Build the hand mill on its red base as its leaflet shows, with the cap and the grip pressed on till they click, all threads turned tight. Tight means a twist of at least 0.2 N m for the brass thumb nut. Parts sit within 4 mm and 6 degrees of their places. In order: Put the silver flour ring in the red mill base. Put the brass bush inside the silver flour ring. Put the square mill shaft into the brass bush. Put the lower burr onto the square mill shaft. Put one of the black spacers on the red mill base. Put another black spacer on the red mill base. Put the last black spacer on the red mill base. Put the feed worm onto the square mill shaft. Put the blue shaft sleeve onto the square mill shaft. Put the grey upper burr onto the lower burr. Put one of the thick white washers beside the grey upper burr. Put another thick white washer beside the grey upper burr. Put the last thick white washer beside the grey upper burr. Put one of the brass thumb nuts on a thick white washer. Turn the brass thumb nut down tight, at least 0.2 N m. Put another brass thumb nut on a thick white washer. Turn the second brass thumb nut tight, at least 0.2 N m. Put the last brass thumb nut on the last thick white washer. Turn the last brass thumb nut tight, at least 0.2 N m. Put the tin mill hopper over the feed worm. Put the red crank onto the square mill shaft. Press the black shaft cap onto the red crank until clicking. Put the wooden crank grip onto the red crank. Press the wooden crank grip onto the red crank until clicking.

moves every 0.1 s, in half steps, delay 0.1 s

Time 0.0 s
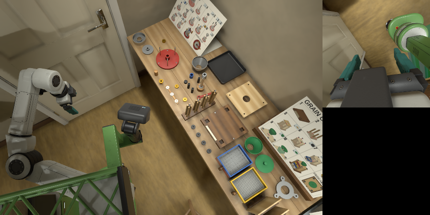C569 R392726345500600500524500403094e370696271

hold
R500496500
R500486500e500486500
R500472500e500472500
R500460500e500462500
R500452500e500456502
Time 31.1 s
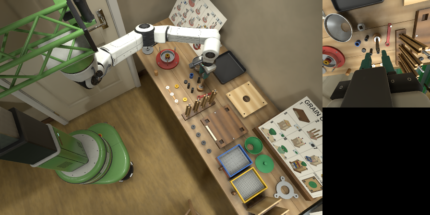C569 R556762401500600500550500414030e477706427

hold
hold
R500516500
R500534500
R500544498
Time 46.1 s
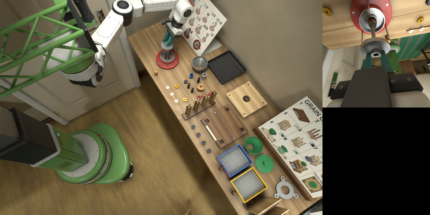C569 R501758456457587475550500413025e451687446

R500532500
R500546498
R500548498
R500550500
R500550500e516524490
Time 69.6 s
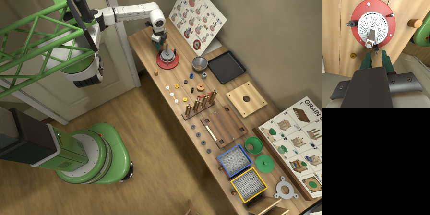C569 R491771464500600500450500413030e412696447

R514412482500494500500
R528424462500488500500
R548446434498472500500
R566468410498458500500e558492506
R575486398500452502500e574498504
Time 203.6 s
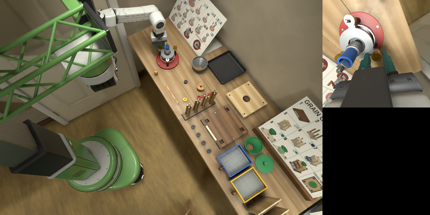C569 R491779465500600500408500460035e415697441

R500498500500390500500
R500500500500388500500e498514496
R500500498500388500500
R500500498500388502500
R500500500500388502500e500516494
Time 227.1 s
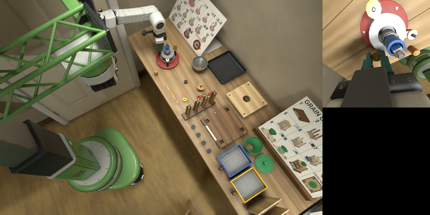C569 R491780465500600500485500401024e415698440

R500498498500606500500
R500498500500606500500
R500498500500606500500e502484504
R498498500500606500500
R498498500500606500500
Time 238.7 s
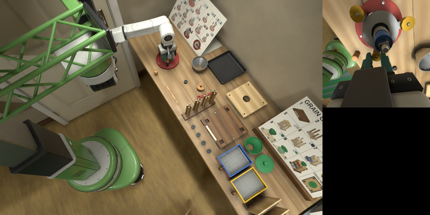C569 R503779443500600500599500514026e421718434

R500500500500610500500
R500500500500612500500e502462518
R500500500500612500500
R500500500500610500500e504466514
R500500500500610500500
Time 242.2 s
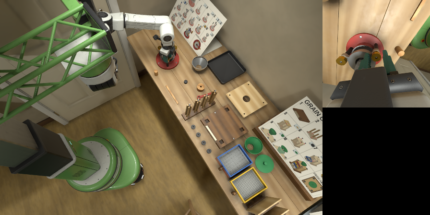C569 R503779443500600500472500404035e423700442

R500498500500390500500
R500498500500390500500
R500500500500388500500e498526490
R500500498500388500500
R500500500500388502500
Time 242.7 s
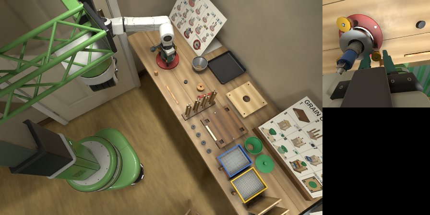C569 R503779443500600500568500426035e422708439

R500500500500388500500
R500500500500390500500e498530486
R500498498500390500500
R500498500500388500500
R500500500500388500500e500538480
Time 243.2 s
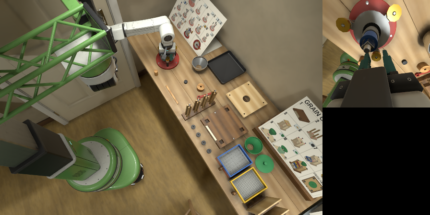C569 R503779443500600500598500520035e421718434

R500500500500388500500
R500500498500388500500e504536478
R500500498500390500500
R500500500500396502478
R500500500500432502500
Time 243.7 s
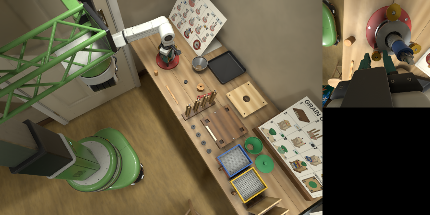C569 R503779443500600499535501594035e422728428

R500500500502472500500
hold
R500500500500500500500
hold
hold
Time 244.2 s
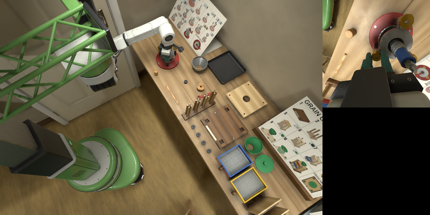C569 R503779443500600500523500597026e423730427

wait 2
R500500500500546500500e496476516
R500500500500592500500
R500500500500610500500e494458528
R500500500500612500500
R500500500500612500500e498458524
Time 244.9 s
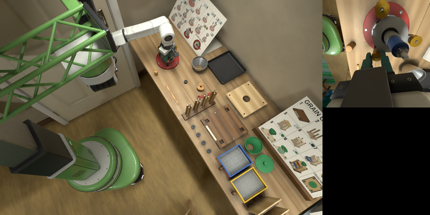C569 R503779443500600500582500557026e421722432

R500500500500612500500
R500500500500612500500
R500500500500612500500e502462520
R500500500500612500500
R500500500500612500500
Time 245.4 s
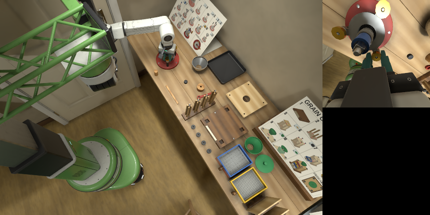C569 R503779443500600500591500458026e421711437

R500500500500612500500e504464516
R500500500500612500500
R500500500500612500500
R500500500500612498500e508468512
R502500500500610498500
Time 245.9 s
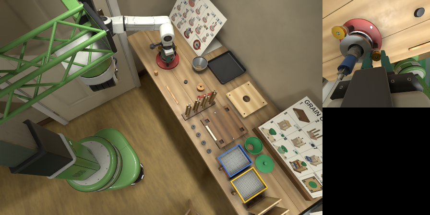C569 R503779443500600500500500400026e423703441

R500500500500610500500
R500500500500612500500
R500500500500612500500e508474508
R500500500500612500500
R500500500500612500500
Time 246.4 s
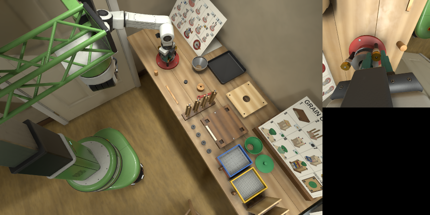C569 R503779443500600500420500440026e424696443

R500500500500612500500e508480506
R500500498500612500500
R500500498500612500500e508478506
R500500498500612500500
R500500500500612500500
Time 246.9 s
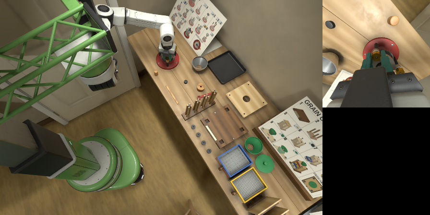C569 R503779443500600500412500547026e426691444

R500500500500612500510e508482504
R500500500500612500509
R500500500500596500500
R500500500500520500500e498510498
R500498500500438500500
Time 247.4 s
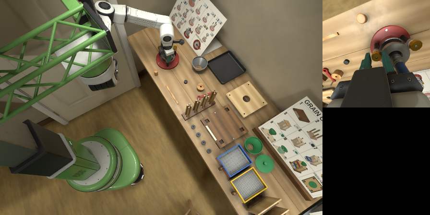C569 R503779443500600500459500591035e427689445

R500498500500396500500e488534492
R500500498500388500500
R500500500500388500500
R500498500500388500500
R500500500500388500500
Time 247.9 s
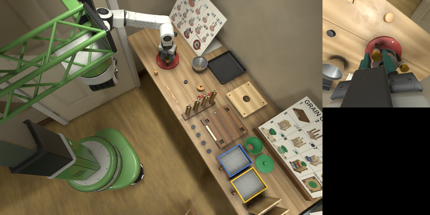C569 R504779443500600500401500515035e424697443

R498500500500388500500e494518494
R500500500500388500500
R500500500500390502500
R500500498500390502500
R500498500500388500500
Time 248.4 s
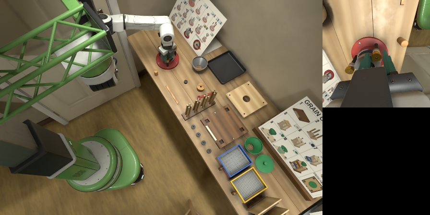C569 R503779443500600500444500417035e423704440

R500498500500388500500e494526490
R500500500500388500500
R500500500500388500500
R500500498500390502500
R500500498500390502500e500530486
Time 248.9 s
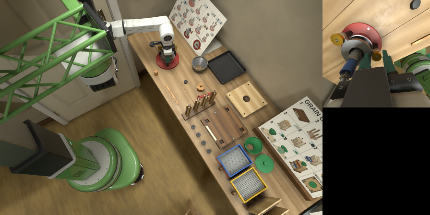C569 R503779443500600499533500406035e421713437

R500500500500388500500e500518490
R500500500502388500500
R500500500500388500500e500528486
R500500498500388500500
R500498500500390500500
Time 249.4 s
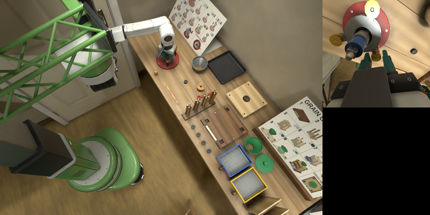C569 R503779443500600500600500491035e421720433

R500498500500390500500e504538476
R500500500500388500500
R500500498500388500500e508538474
R502500498500388500500
R500500500500390502500
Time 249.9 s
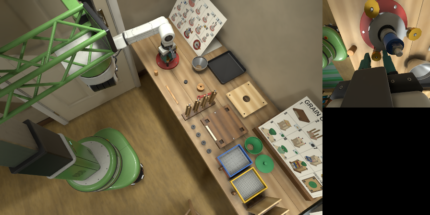C569 R503779443500600500567500574035e423731426

R500500500500396502479e514536474
R500500500502432500500
R500498500502472500500
hold
hold
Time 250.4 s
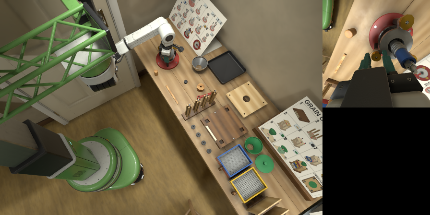C569 R503779443500600500521500598027e425736422

R500500500
hold
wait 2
R500500500500546500500
R500500500500592500500e488466526
R500500500500608500500
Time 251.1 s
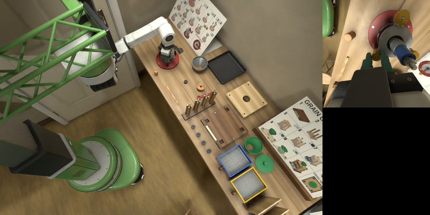C569 R503779443500600500552500585026e424733424

R500500500500610500500e488456532
R500500500500610500500
R500500500500610500500
R500500500500610500500e496458526
R500500500500612500500
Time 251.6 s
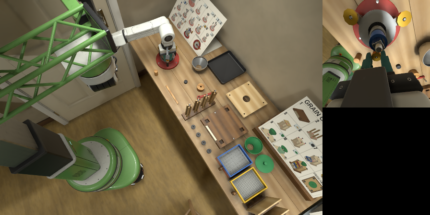C569 R503779443500600500600500501026e421722432

R500500500500612500500
R500500500500610500500e502462520
R500500500500610500500
R500500500500610500500
R502500500500610500500e504464518
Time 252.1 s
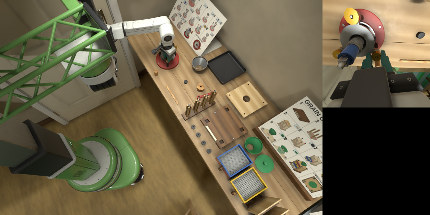C569 R503779443500600500553500415026e421712437

R502500500500610500500
R502500500500610500500
R500500500500610500500e506468512
R500500500500612500500
R500500500500612500500
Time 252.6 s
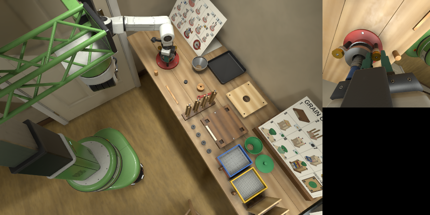C569 R503779443500600500455500411026e423703440

R502500500500610500500e506472510
R502500498500610500500
R500500498500610500500
R500500498500610500500e506476508
R500500500498610500500
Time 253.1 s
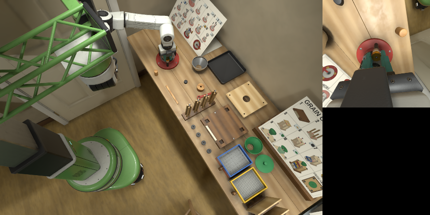C569 R503779443500600500400500491026e424697443

R500500498498612500500
R500500498500612500500e508478506
R500500498500610500510
R500500498500610500509
R500500500500596500500e506484504
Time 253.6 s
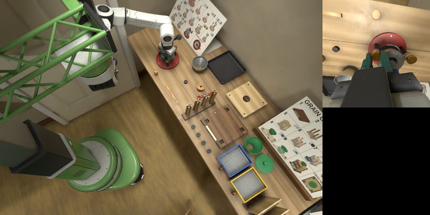C569 R503779443500600500441500580026e426692444

R500500500500520500500
R500498502500438500500
R500500500500396500500e492516496
R500500500500388500500
R498500500500388500500
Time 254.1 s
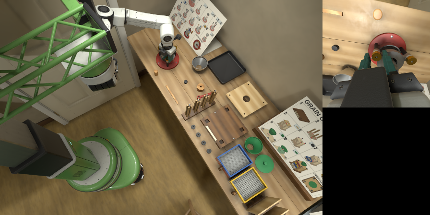C569 R503780443500600500412500547035e426694444

R500498500500388500500e492518494
R500500498500388500500
R500500500500388500500
R500500500500388500500e494522494
R500498500500388502500
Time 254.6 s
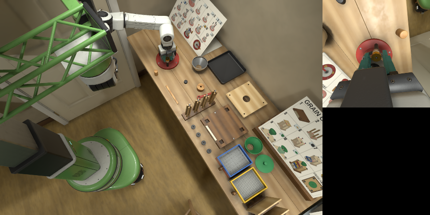C569 R503779443500600500420500440035e423700442

R500500500500390502500
R500500500500390500500
R500500500502388500500e494524490
R500498500500388500500
R500500498500388500500
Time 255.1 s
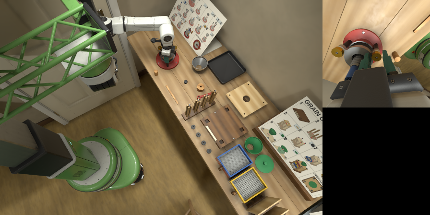C569 R503779443500600500500500400035e422707439

R500500500500388502500e498530488
R500500500500390502500
R500500500500390500500
R500500500500388500500e498534482
R500498498500388500500
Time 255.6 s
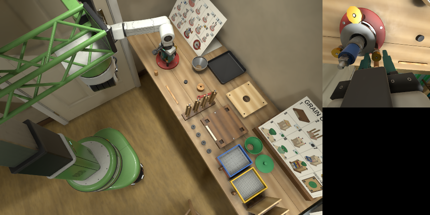C569 R503780443500600500586500449035e421716435

R500498498500388500500
R500500500500388500500e502538480
R500500500500390502500
R500500500500390502500
R502500498502388500500e506540474
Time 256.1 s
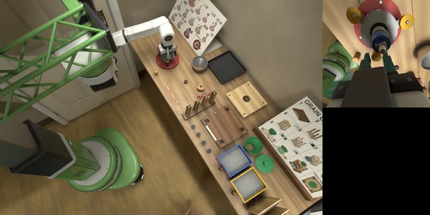C569 R503780443500600499583501556035e422727429

R500500500502388500500
R500498500500390500500e510538470
R500500498500396500479
R500500498500432500500
R500500500500472500500
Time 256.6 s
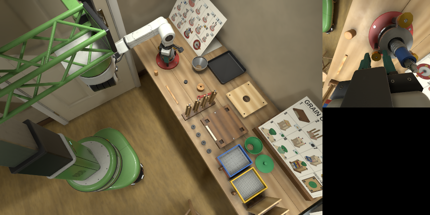C569 R503780443500600499517500598035e425736421

hold
hold
hold
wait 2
R500500500500546500500e492478518
R500500500500592500500
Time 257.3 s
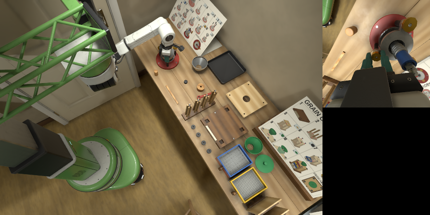C569 R503779443500600500518500598026e424735423

R500500500500610500500e488456534
R500500500500612500500
R500500500500612500500
R500500500502612500500e494456528
R500500500502612500500
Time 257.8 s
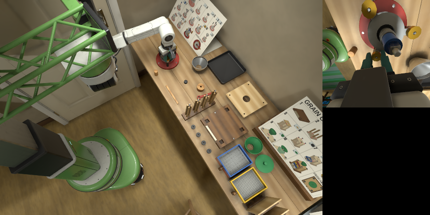C569 R503780443500600499593500537026e422724430

R500498500500612500500
R500498500500612500500e498458524
R500498500500612500500
R500498500500612500500
R500498500500612500500e502464518
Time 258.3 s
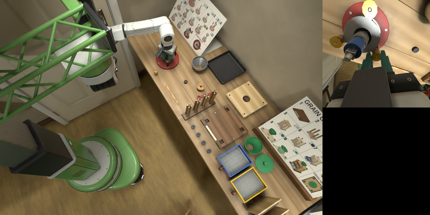C569 R503780443500600500572500431026e421714436

R500498500500612500500
R500498500500610500500
R500498500500610500500e506464514
R500498500500612500500
R500498500500612500500
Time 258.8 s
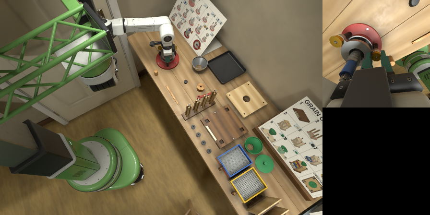C569 R503780443500600500478500402026e422705440

R500498500500612500500e508470512
R500498500500612500500
R500498500500612500500
R500498500500612500500e508474508
R500498500500612500500
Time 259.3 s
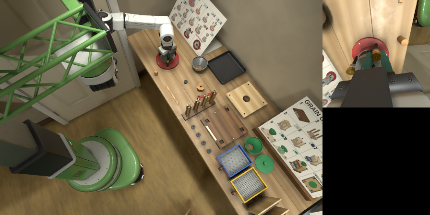C569 R503780443500600500409500459026e424698442

R500498500500612500500
R500498500500612500500e506478506
R500498500500612500500
R500498500500612500510e508476506
R500498500500612500509
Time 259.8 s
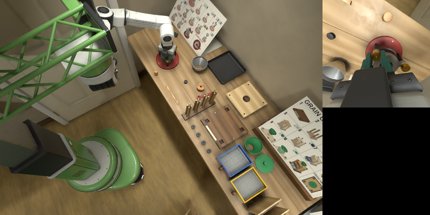C569 R503780443500600500418500558026e426692444

R500498500500596500500
R500498500500520500500
R500498500500438500500e496508498
R500498500500396500500
R500498500500388500500e494516496
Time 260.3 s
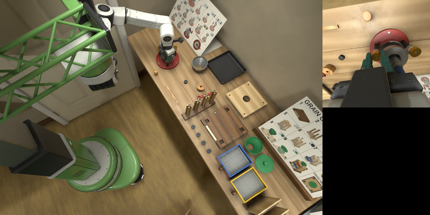C569 R503780443500600500430500571026e426693444

R500498500500386500500
R500498500500386500500e496516496
R500500498500388500500
R500500498500388500500
R500500500500388500500
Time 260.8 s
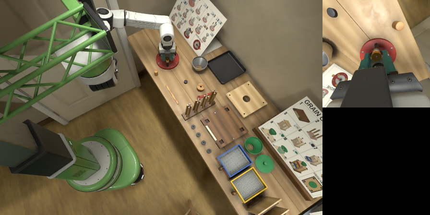C569 R503780443500600500403500475035e424698442

R498500500500388502500e494524492
R500500500500388502500
R500500498500388500500e496522492
R500500498500388500500
R500498500502388500500
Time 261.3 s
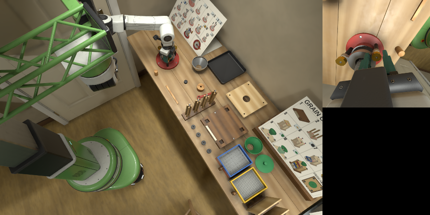C569 R503780443500600500472500404035e422705440

R500498500500388500500
R500500500500388500500e498528488
R500500500500388502500
R500500500500388500500
R500500500500388500500e498536482
